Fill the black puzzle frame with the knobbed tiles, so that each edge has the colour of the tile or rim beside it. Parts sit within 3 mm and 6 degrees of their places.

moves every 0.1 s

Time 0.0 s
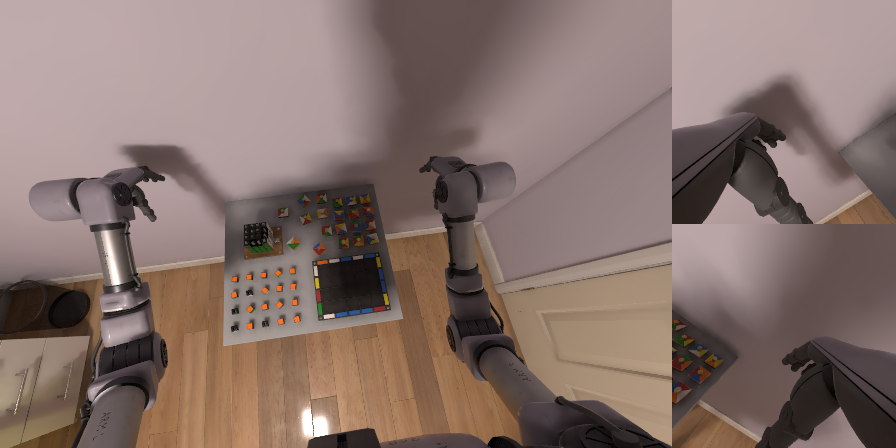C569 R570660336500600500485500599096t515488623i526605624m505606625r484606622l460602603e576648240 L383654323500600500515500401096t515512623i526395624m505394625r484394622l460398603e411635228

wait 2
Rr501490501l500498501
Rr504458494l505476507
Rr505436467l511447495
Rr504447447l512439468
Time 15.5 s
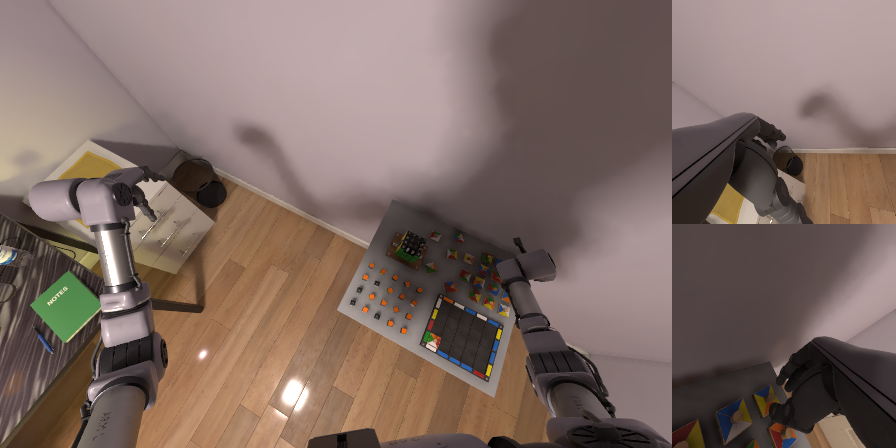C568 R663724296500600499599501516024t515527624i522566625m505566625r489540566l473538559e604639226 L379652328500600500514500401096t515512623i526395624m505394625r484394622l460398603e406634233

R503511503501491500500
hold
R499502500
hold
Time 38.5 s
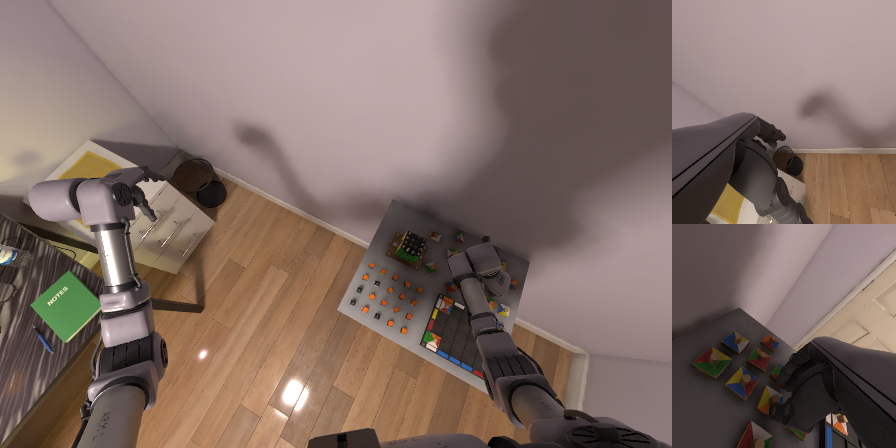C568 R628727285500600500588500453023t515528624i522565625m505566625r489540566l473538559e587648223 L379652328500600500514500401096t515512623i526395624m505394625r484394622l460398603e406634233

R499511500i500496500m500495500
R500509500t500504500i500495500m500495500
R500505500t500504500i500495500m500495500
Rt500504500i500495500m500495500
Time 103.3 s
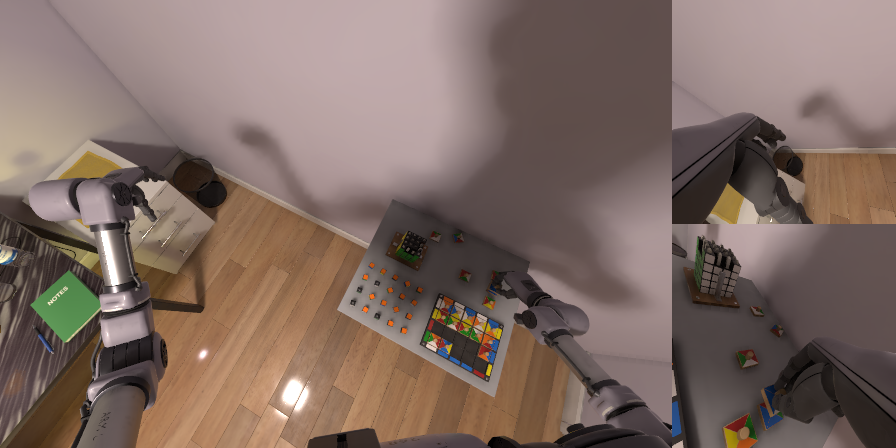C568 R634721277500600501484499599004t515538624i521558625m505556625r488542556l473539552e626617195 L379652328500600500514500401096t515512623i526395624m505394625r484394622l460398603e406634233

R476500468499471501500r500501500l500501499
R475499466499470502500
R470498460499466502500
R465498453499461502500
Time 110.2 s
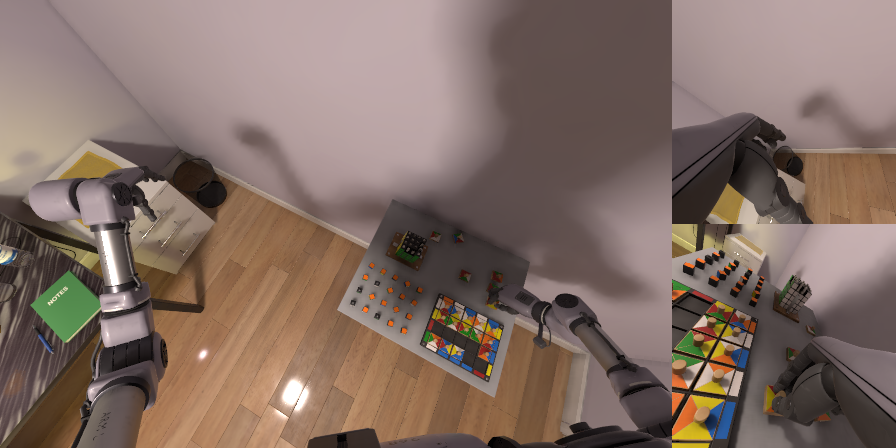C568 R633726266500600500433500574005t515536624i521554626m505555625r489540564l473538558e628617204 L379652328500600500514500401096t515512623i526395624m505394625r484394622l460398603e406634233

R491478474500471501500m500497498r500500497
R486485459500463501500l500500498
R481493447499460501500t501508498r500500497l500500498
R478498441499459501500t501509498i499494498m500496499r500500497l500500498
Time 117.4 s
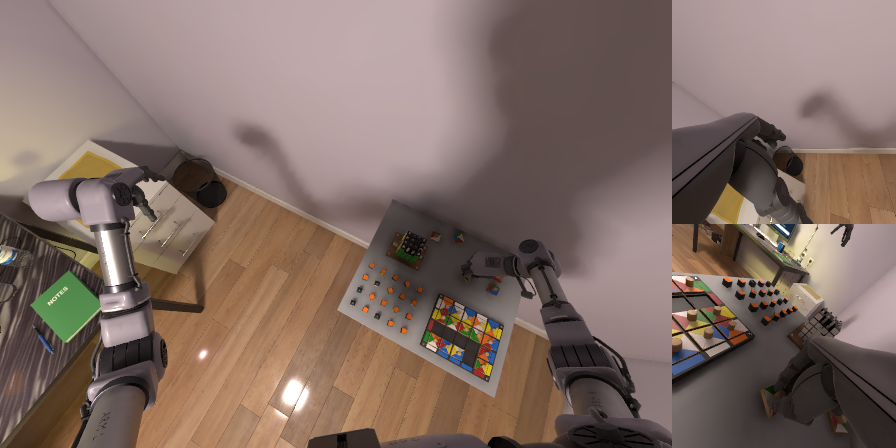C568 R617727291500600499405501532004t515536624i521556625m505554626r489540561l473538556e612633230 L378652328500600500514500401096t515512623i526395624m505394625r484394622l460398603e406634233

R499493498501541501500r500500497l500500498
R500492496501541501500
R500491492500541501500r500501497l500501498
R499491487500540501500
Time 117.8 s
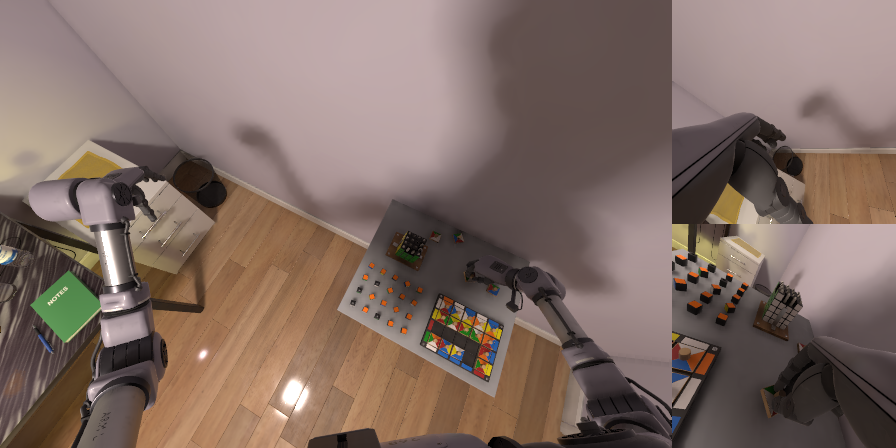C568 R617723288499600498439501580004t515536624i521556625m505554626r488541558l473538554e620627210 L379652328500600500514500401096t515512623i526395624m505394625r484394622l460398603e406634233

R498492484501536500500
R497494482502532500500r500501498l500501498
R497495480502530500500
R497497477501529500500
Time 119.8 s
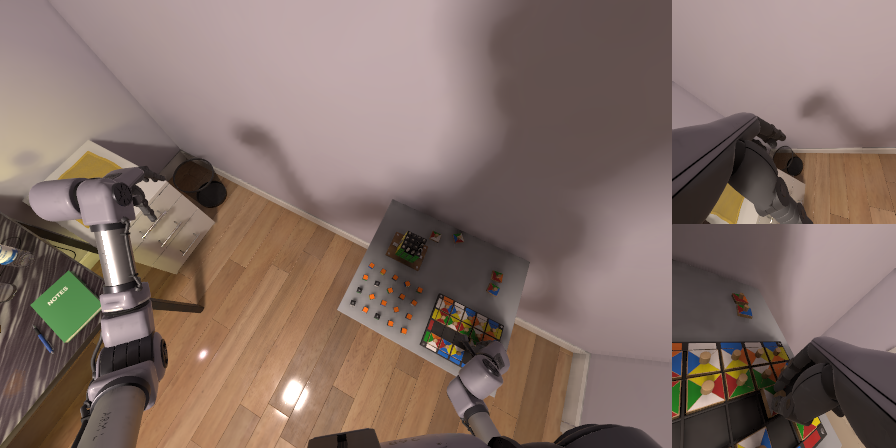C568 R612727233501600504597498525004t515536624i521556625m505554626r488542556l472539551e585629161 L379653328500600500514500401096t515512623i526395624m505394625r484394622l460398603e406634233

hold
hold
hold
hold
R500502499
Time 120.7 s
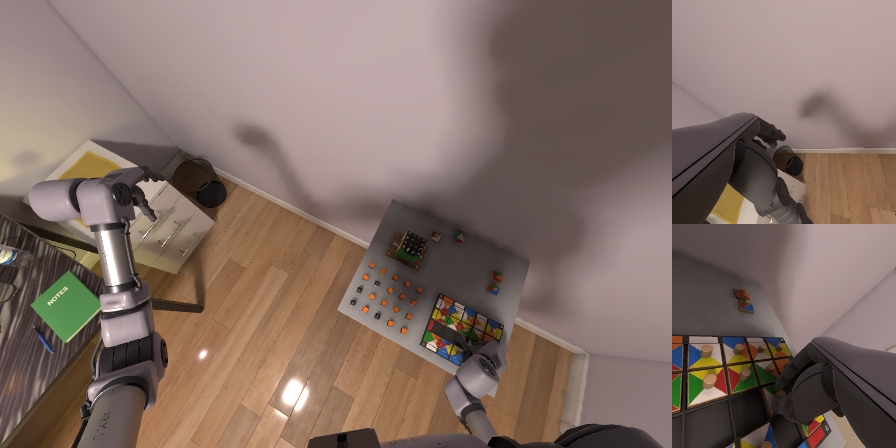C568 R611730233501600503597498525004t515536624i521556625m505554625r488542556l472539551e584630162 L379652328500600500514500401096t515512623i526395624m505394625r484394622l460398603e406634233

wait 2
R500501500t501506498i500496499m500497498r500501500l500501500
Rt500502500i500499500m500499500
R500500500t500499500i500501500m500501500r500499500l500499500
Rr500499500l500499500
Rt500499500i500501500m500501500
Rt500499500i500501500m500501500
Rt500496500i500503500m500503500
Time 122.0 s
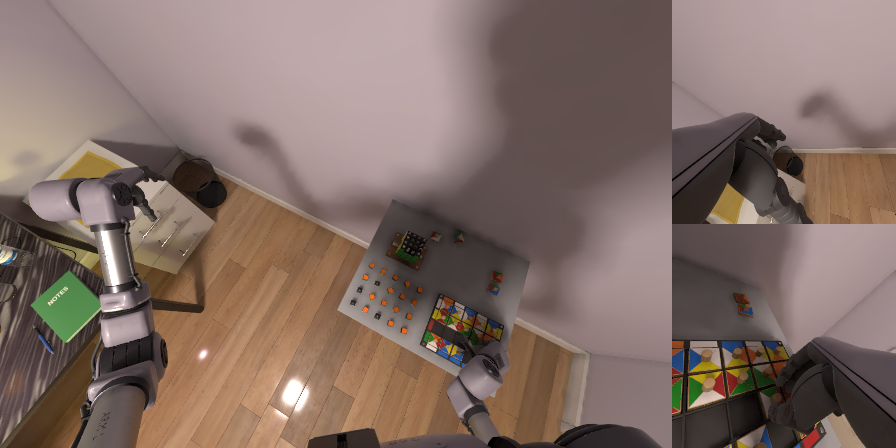C568 R612725233501600503597498526026t515525624i522565626m505566626r489540561l473538555e586628160 L378652328500600500514500401096t515512623i526395624m505394625r484394622l460398603e406634233

R519486531500491500500t500502500r500500505l500500504
R525492544499489500500l500500503
R528497549499489500500r500500502
R529499551499489500500
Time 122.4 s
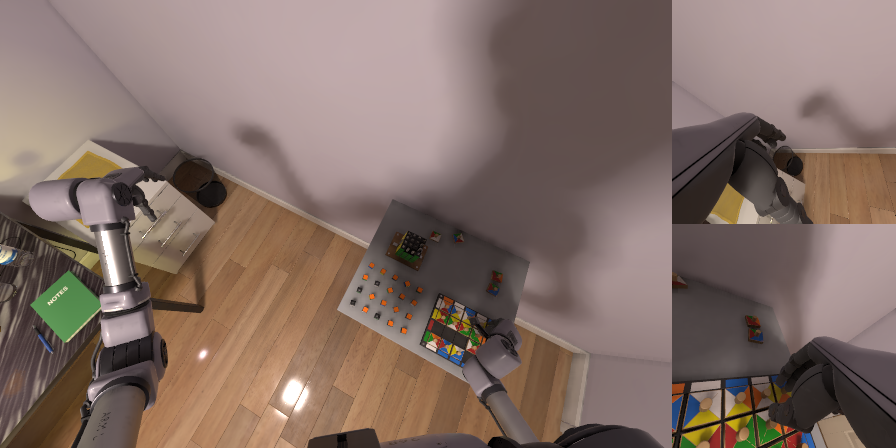C568 R621722250500600502592499540024t515527624i522566626m505566626r489540565l473538559e598629170 L378652328500600500514500401096t515512623i526395624m505394625r484394622l460398603e406634233

R530500550499489500500
R530500551500489500500
R530500551500488500500
R528499547500489500500
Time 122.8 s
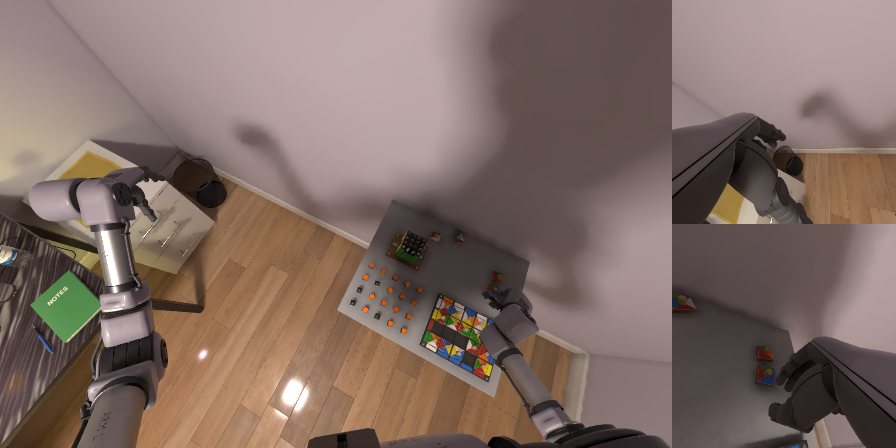C568 R634722271500600501584500555024t515527624i522566626m505566626r489540566l473538559e608632186 L379652328500600500514500401096t515512623i526395624m505394625r484394622l460398603e406634233

R526500545500489499500
R523503539499489499500
R518506531499489500500
R511510520500490500500
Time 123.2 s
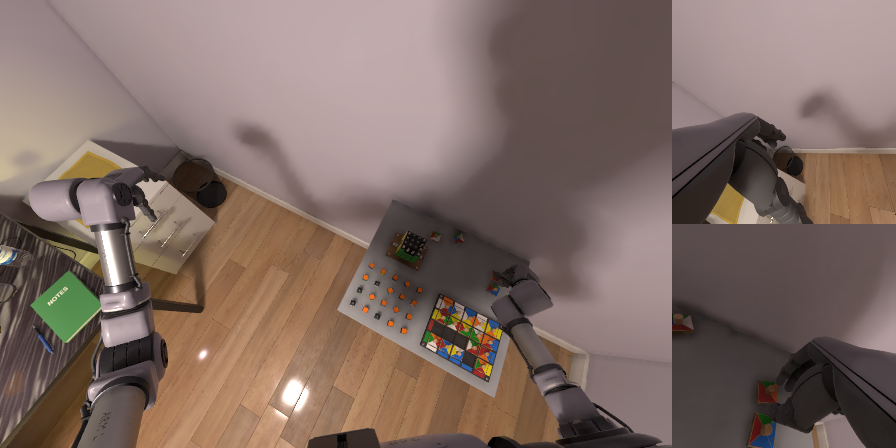C568 R644723288499600500574501568024t515527624i522566626m505566626r489540566l473538559e610635201 L379652328500600500514500401096t515512623i526395624m505394625r484394622l460398603e406634233

R506513511500492499500
R502509503500495499500
R500503501
hold
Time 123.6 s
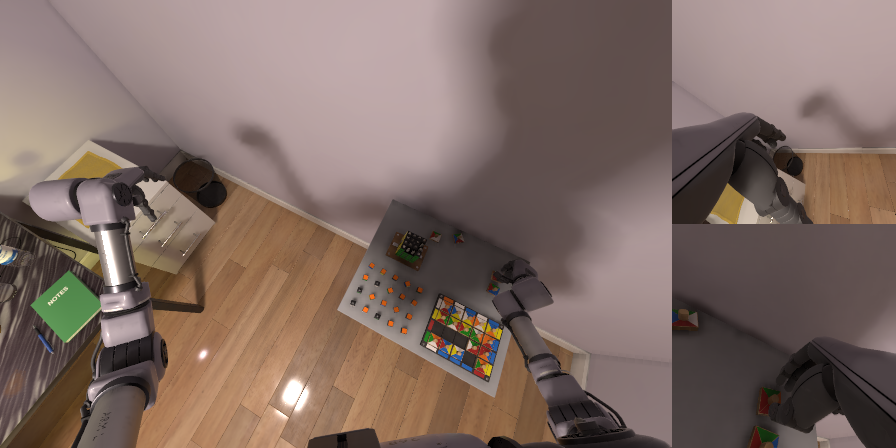C568 R646726291500600500568500574024t515527624i522566626m505566626r489540566l473538559e608637205 L379652328500600500514500401096t515512623i526395624m505394625r484394622l460398603e406634233

hold
hold
hold
R500505499t500504500i500496500m500496500
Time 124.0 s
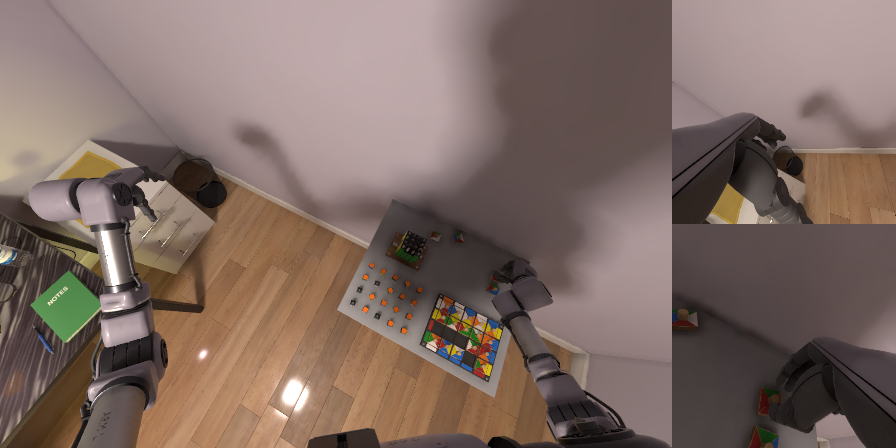C568 R646727291500600500568500573024t515527624i522566626m505566626r489540566l473538559e608637205 L379652328500600500514500401096t515512623i526395624m505394625r484394622l460398603e406634233

R500511499t500505500i499494500m500494500
R499511500
R499508500t499505500i499494500m500494500
R500505500t499504500i499494500m500494500
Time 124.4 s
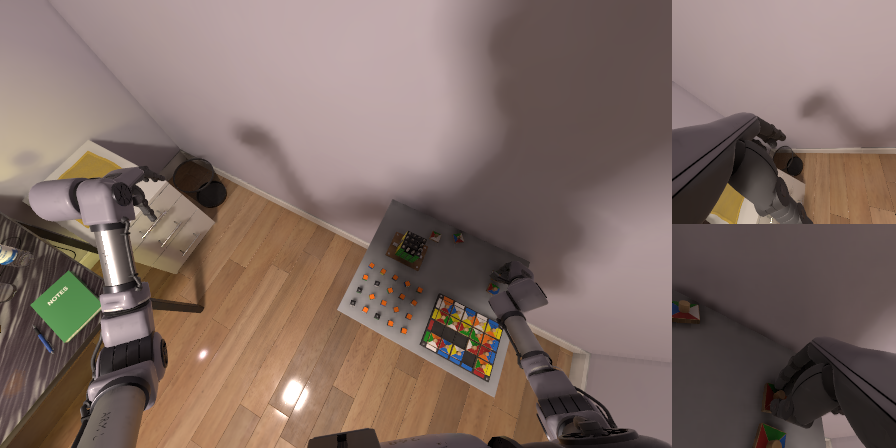C568 R645731291500600500568500573011t515533625i522559626m505559626r489540566l473538559e605639207 L379652328500600500514500401096t515512623i526395624m505394625r484394622l460398603e406634233

R500502500t500505500i499494500m500494500
Rt500505500i499493500m500494500
Rt500501499i500497499
Rt501505498i500496498m500498498r500500499
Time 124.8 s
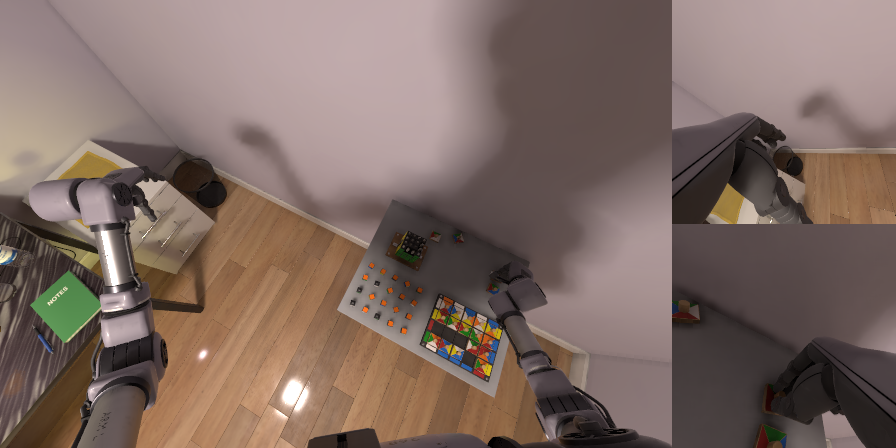C568 R645731291500600500568500573006t514534625i521555626m505554626r489540566l473538559e605639208 L379652328500600500514500401096t515512623i526395624m505394625r484394622l460398603e406634233

R500499499500501500500t501511496i500495497m500497497r500500497l500500497
R500489499500504500500i500496498
R497479498500509500500r500500497
R484476489500518500500i500495498m500496498r500500497l500500498
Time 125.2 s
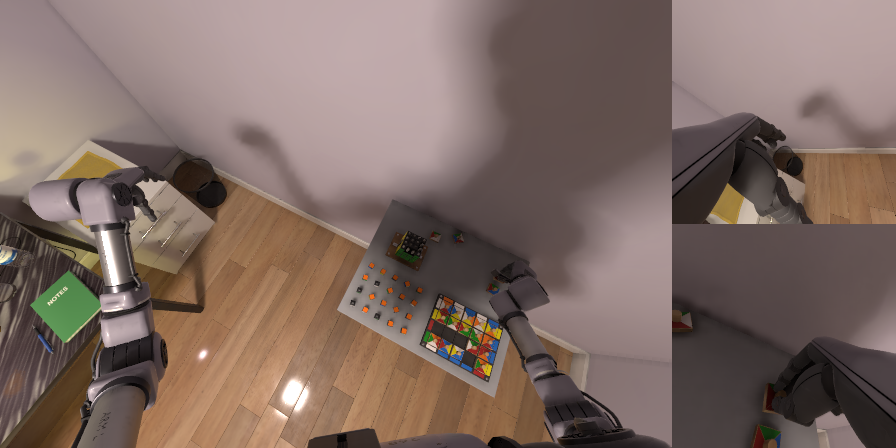C568 R644725290500600500575500566004t515536624i521555625m505555625r489540563l473538556e607638205 L379653328500600500514500401096t515512623i526395624m505394625r484394622l460398603e406634233

R468479478500528501500l500500498
R456488468501532500500r500500497l500500498
R449495463501534500500
R446500460500534500500t501509498r500501497l500501498
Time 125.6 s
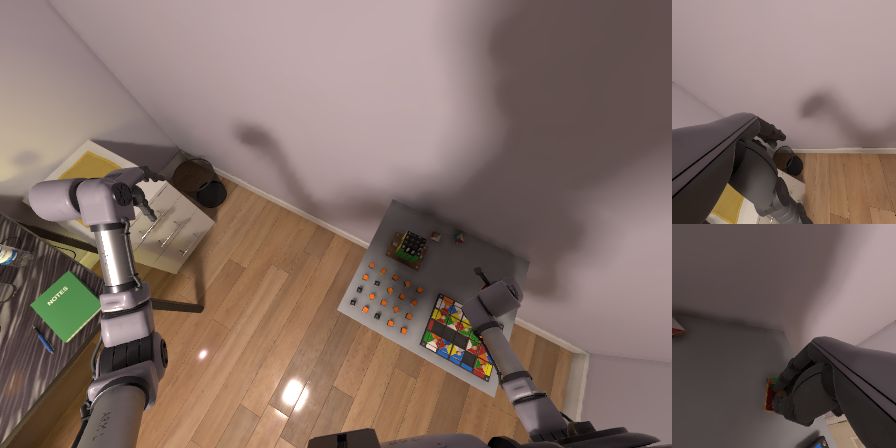C568 R626720276500600502597499525004t515536624i521555625m505555625r489540559l473538554e599640194 L378652328500600500514500401096t515512623i526395624m505394625r484394622l460398603e406634233

R446501461500533500500
R446501462500533500500
R446501462500534500500r500501498l500501498
R448501464500533500500
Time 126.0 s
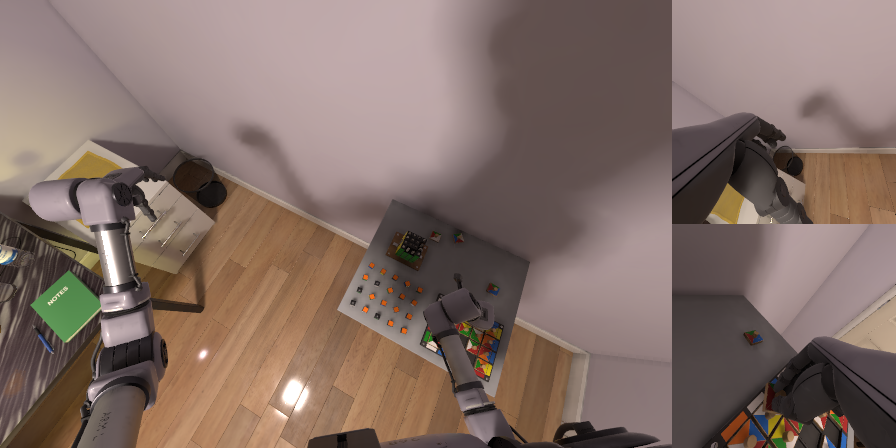C568 R603720259502600502597499477004t515536625i521555625m505555625r488541557l472539552e577647187 L379652328500600500514500401096t515512623i526395624m505394625r484394622l460398603e406634233

R450502465500534500500
R457505470499534500500r500501499l500501499
R466509477499532500500
R479514486499526500500
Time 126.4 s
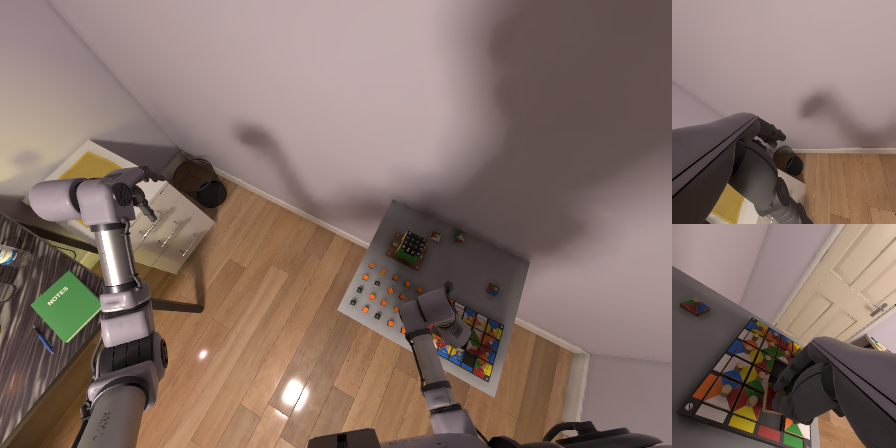C568 R587723248503600501576498435004t515536625i521555625m505555625r488543556l472540551e560648187 L378652328500600500514500401096t515512623i526395624m505394625r484394622l460398603e406634233

R490516493500519500500
R497511498500510501500
hold
hold
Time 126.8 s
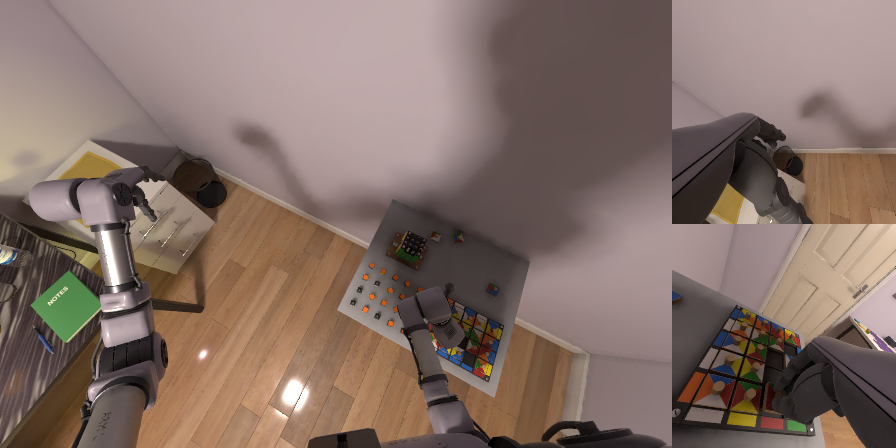C568 R586726247503600501567499426004t515536625i521555625m505555625r488543556l472540551e560650190 L379652328500600500514500401096t515512623i526395624m505394625r484394622l460398603e406634233

hold
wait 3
R499502500
R498505500500498500500
R498508500
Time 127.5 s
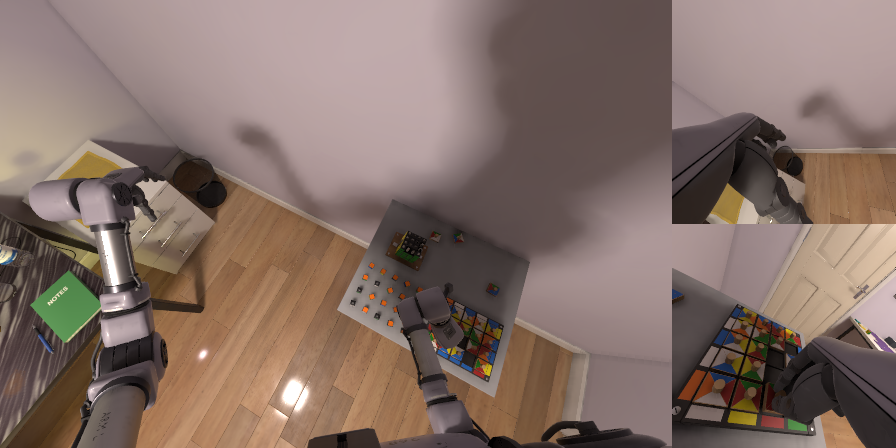C568 R585727247502600501568499427004t515536625i521555625m505555625r488543556l472540551e560650190 L379652328500600500514500401096t515512623i526395624m505394625r484394622l460398603e406634233

R499509500
hold
R500502500
hold
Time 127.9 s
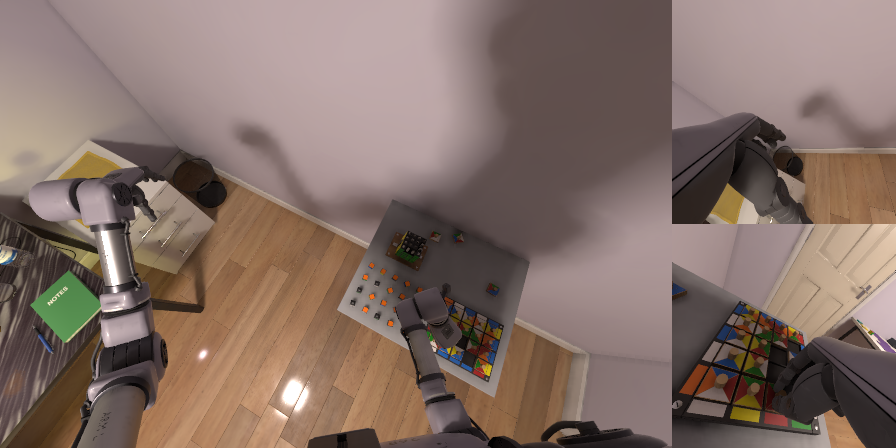C568 R585730247503600501568499427004t515536624i521555625m505555625r488543556l472540551e559650191 L379652328500600500514500401096t515512623i526395624m505394625r484394622l460398603e406634233

hold
Rt501504498i500497499m500498499
R499500500t500499500i500499500m500499500
Ri500501500m500501500
R500500500
Rt500499500i500501500m500502500
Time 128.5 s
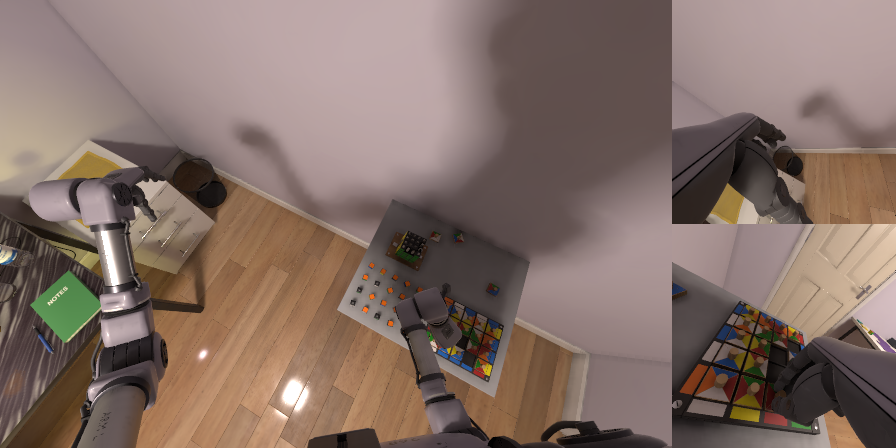C568 R585729247502600501568499427007t515535624i521557626m505556625r488543556l472540551e559650191 L379652328500600500514500401096t515512623i526395624m505394625r484394622l460398603e406634233

Ri500501500
Rt500495500i501506500m500506500r500500501
R500498500t500491500i501510500m500509500r500498505l500499504
R500489501500499500500t501490500i501508500r500499505
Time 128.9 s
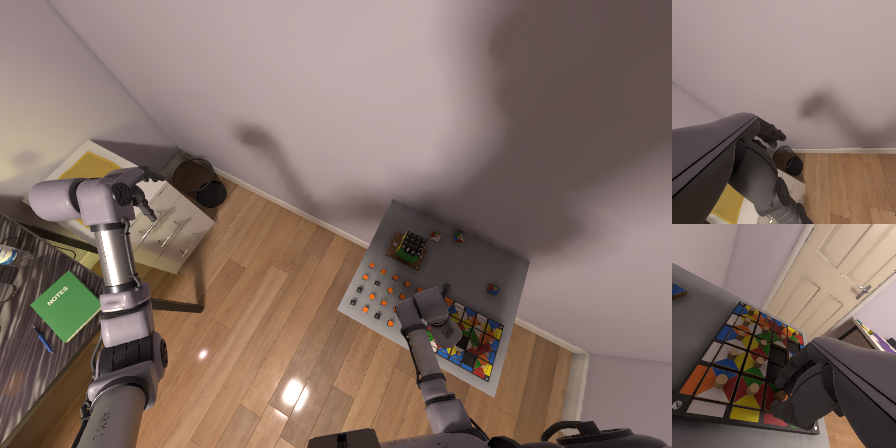C568 R585729247502600501568499427020t515529624i522564626m505563625r488541558l472540553e559650191 L378652328500600500514500401096t515512623i526395624m505394625r484394622l460398603e406634233

R502480505500497500500t500495500m500504500r500499505l500499504
R508481520500493500500t501500500r500499505l500499504
R515487538500488500500t500502500r500499505l500499504
R520493552500486500500t500502500l500499504
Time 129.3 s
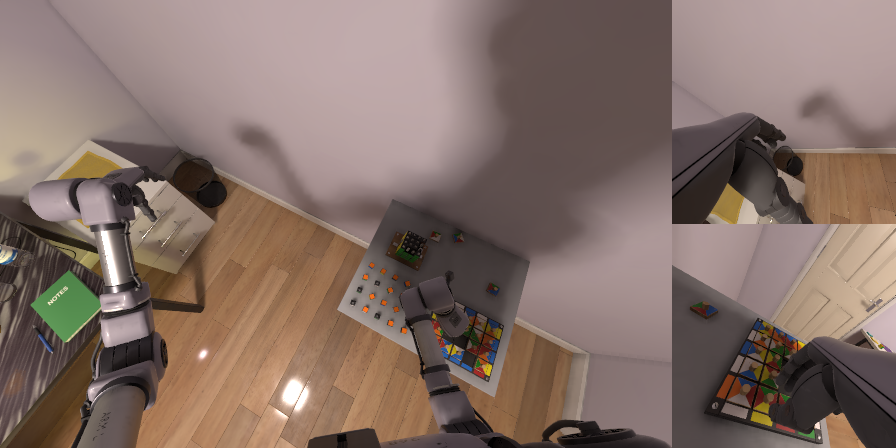C568 R589722258502600501577499436024t515527624i522566626m505566625r489540565l473538558e562651194 L379652328500600500514500401096t515512623i526395624m505394625r484394622l460398603e406634233

R522497556500485500500r500500502l500499502
R523499559500485500500l500499501
R523499558500486500500
R523500557500486500500
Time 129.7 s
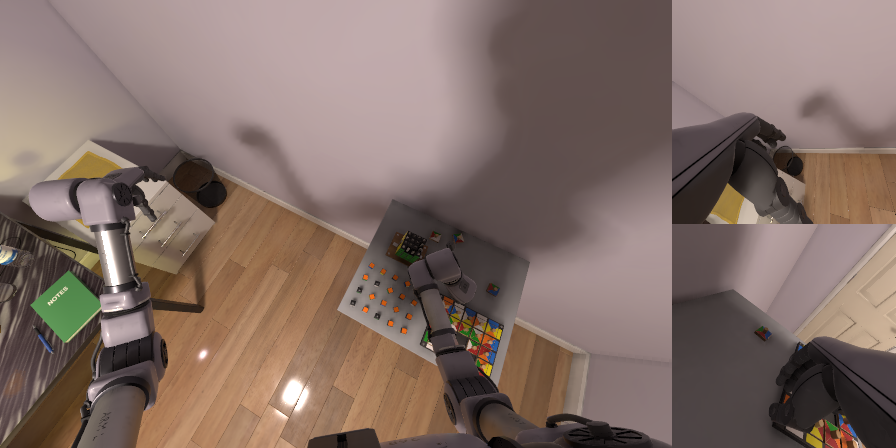C568 R599722282501600501589499454024t515527624i522566626m505566625r489540566l473537559e568653213 L378652328500600500514500401096t515512623i526395624m505394625r484394622l460398603e406634233

R523500559500485500500
R523499559500485501500
R522499557500485501500
R521500555500485500500
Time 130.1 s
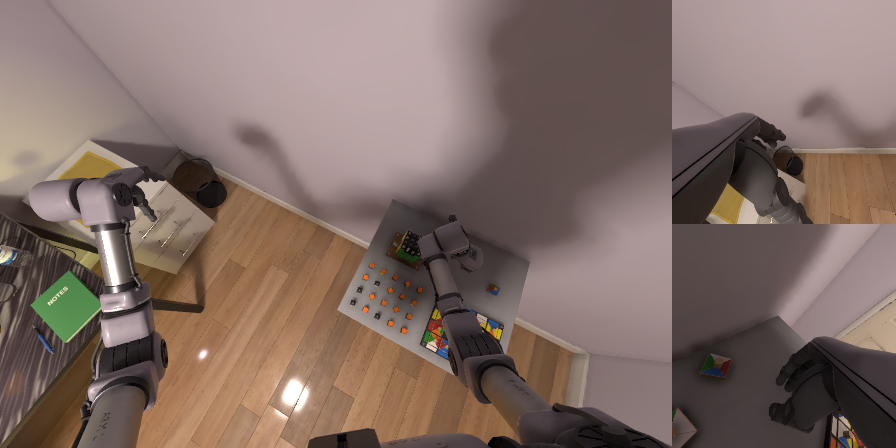C568 R609721307500600500597500475024t515527624i522566626m505566625r489540566l473537559e571650233 L379653328500600500514500401096t515512623i526395624m505394625r484394622l460398603e406634233

R520501553500485500500
R517503545501486500500
R514505536501486500500
R508511523500487500500
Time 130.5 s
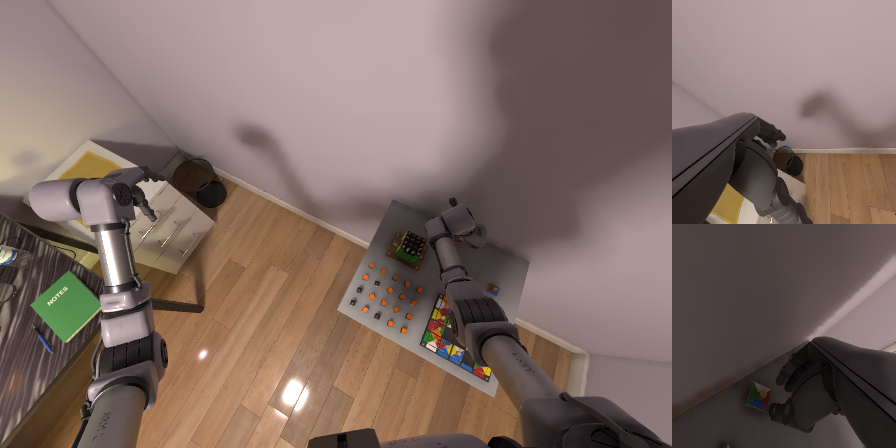C568 R616723325500600500600500496024t515527624i522566626m505566625r489540566l473537559e573644251 L379653328500600500514500401096t515512623i526395624m505394625r484394622l460398603e406634233

R505514514500488500500
R501510505
R500504500501498500500
hold
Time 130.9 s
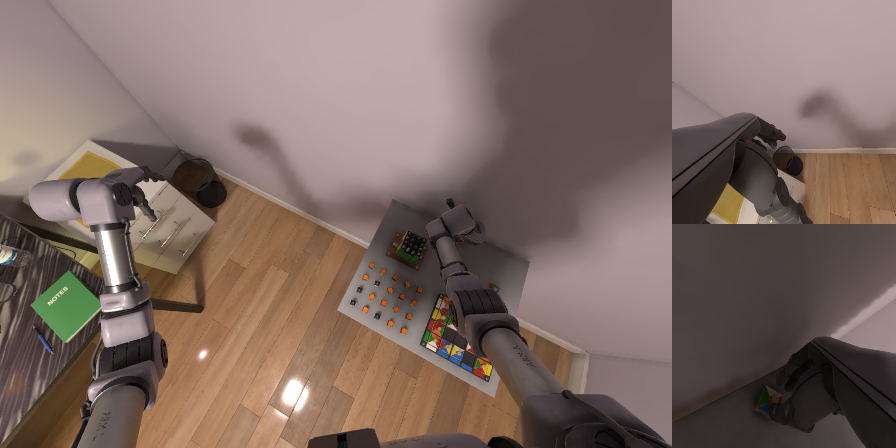C568 R616726327500600500600500504024t515527624i522566626m505566625r489540566l473537559e572641256 L379652328500600500514500401096t515512623i526395624m505394625r484394622l460398603e406634233

hold
R500506500t500502500i500497500m500498500
R500512500t500505500i499494500m500495500
R499512501t500505500m500495500
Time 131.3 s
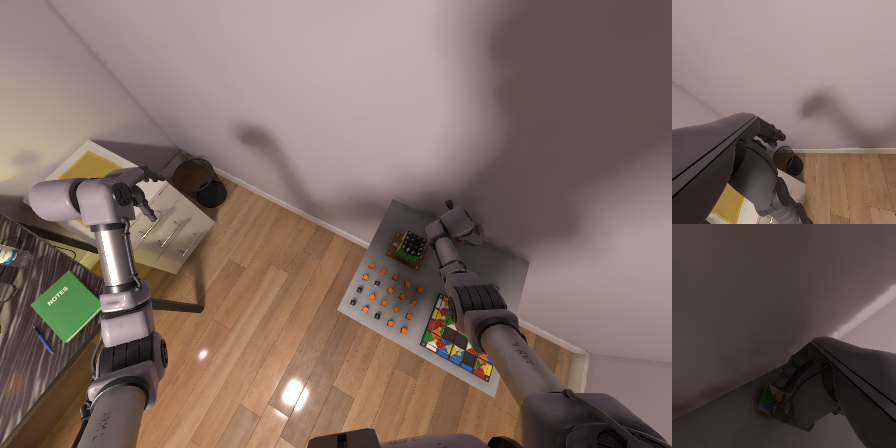C568 R616729327500600500600500504018t515530624i522562626m505563625r489540566l473537559e572640258 L378652328500600500514500401096t515512623i526395624m505394625r484394622l460398603e406634233

R499509500t500505500i499494500m500495500
Rt500505500i499494500m500495500
Rt500504500i499494500m500495500
Rt500499500i499493500m500495500
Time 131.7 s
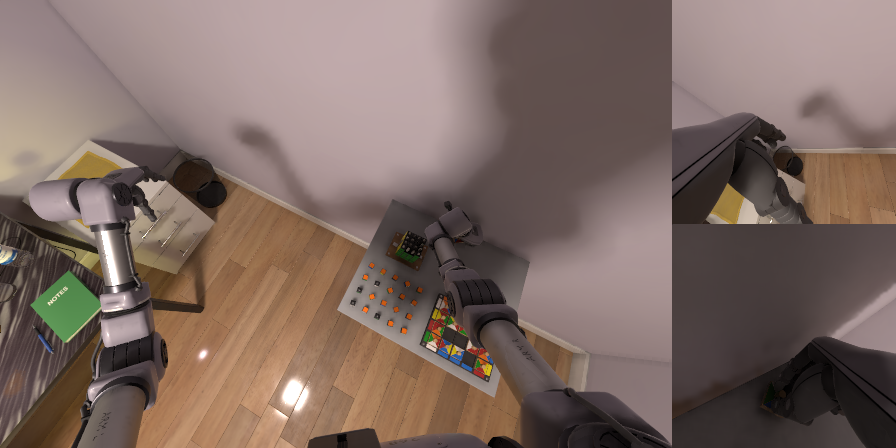C568 R616731327500600500600500504007t515535625i521557626m505557626r489540566l473537559e571639260 L379652328500600500514500401096t515512623i526395624m505394625r484394622l460398603e406634233

R500501500i500498499m500494500
Rm500494500
R500499500t501507499i500497499m500499499
R499489499500498500500t501513497i499494498m500499498r500500497l500500498
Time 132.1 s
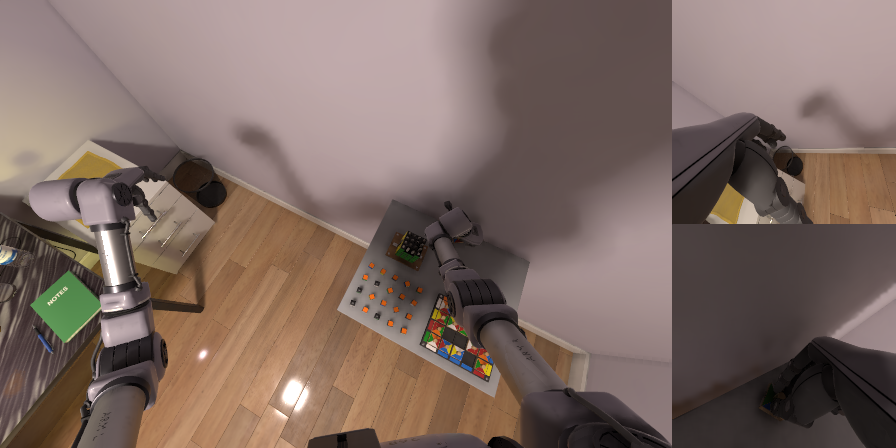C568 R616730328500600500600500504006t515533625i521554626m505554626r489540566l473537559e571639260 L378652328500600500514500401096t515512623i526395624m505394625r484394622l460398603e406634233

R499479496500495500500t501512497m500500498
R496477482500491500500t500508497r500500497l500500497
R493480469500488500500t501508498m500497498r500500497
R489487455500486500500i499493498m500496498l500500498
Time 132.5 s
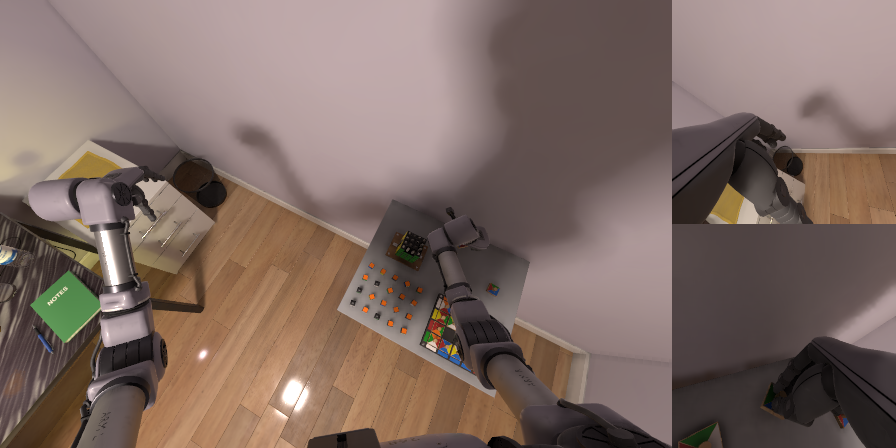C568 R614721318500600500598500518005t515535624i521554625m505555625r489540562l473537556e575647240 L378652328500600500514500401096t515512623i526395624m505394625r484394622l460398603e406634233

R486494447500484500500t501509497r500500497l500500498
R484499440500484500500r500501497l500500498
R483501437501483500500l500501498
R484501437501483501500r500501497l500501498
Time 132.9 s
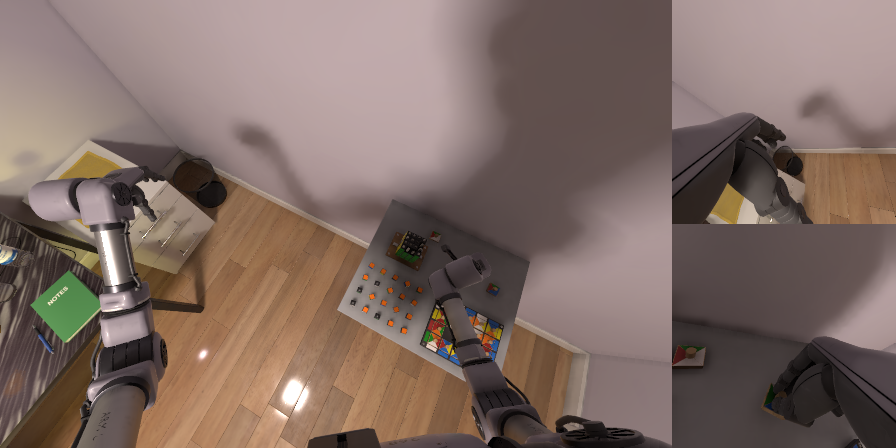C568 R607720293501600501591499541004t514535624i521553626m505555625r488541558l473538554e580650207 L378652328500600500514500401096t515512623i526395624m505394625r484394622l460398603e406634233

R484501437500483501500
R484501436500483500500
R484501437500484500500t502509498r500501499l500501498
R484501440501484501500
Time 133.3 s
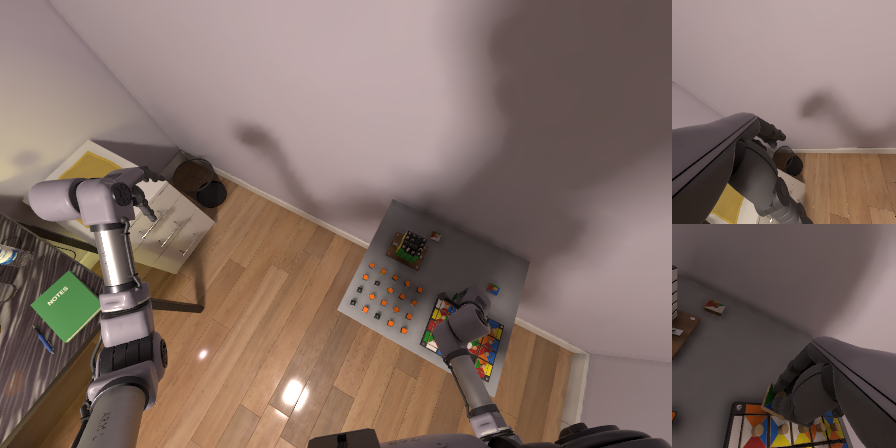C568 R600720267500600501579499562004t515535624i521553626m505555625r488542556l473539552e582642178 L378652328500600500514500401096t515512623i526395624m505394625r484394622l460398603e406634233

R485501441501483501500
R486503445500483501500
R488506455500484501500
R491510469501485501500
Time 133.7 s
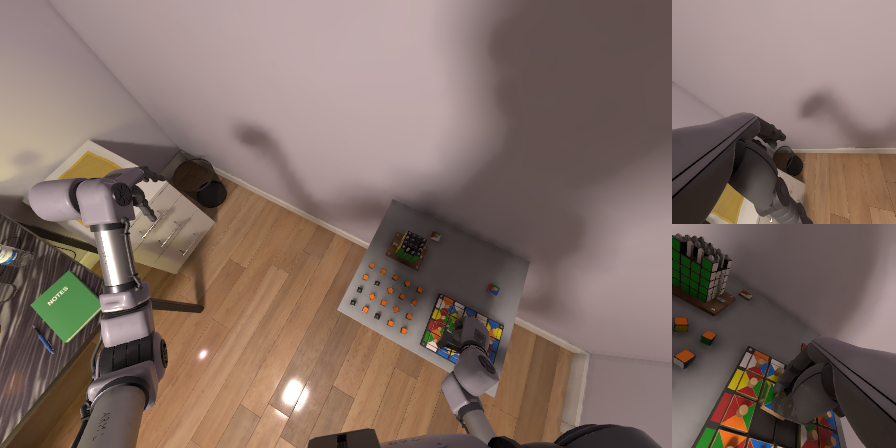C568 R595722245499600502561499579004t515535625i521553626m505555625r488542556l472539551e582629159 L378652328500600500514500401096t515512623i526395624m505394625r484394622l460398603e406634233

R496516481500488501500
R499515491500492501500
R499508498
R500502500500499500500
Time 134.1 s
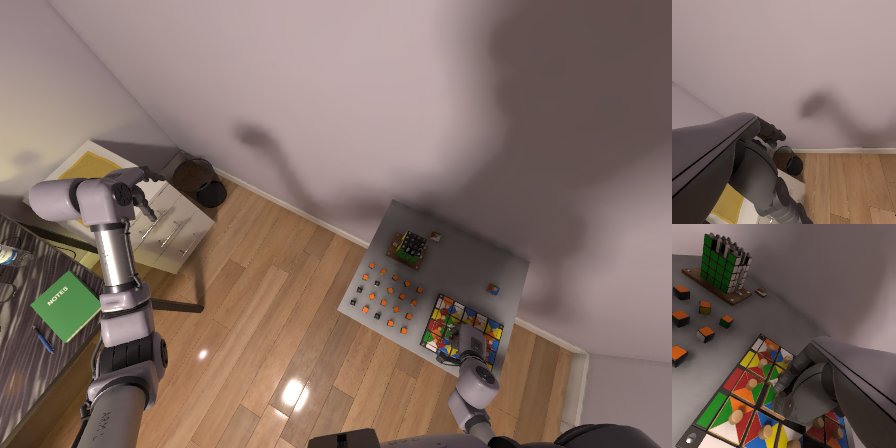C568 R594726242499600502553499585004t515535625i521553626m505555625r488542556l472539551e584627158 L379652328500600500514500401096t515512623i526395624m505394625r484394622l460398603e406634233

hold
Rm500498499l500501500
hold
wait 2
R499501501500498500500
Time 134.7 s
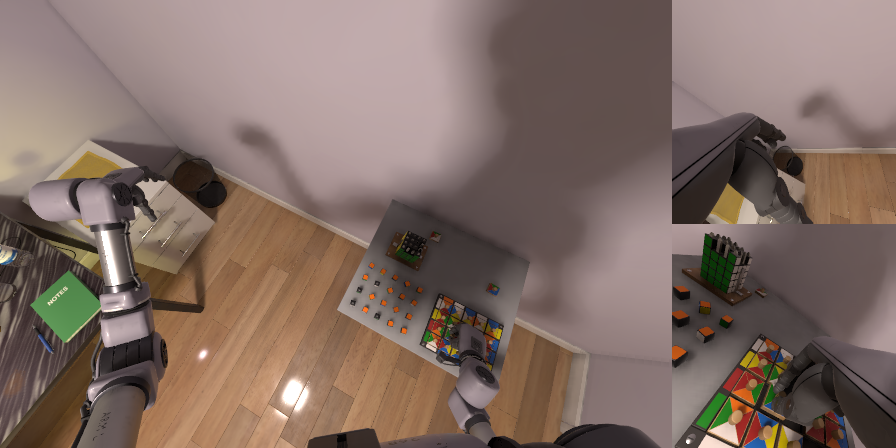C568 R594727242499600502553499585004t515535624i521553626m505555625r488542556l472540551e584627158 L379652328500600500514500401096t515512623i526395624m505394625r484394622l460398603e406634233

R498504501500497500500
R499507501
R499509500
R500506500
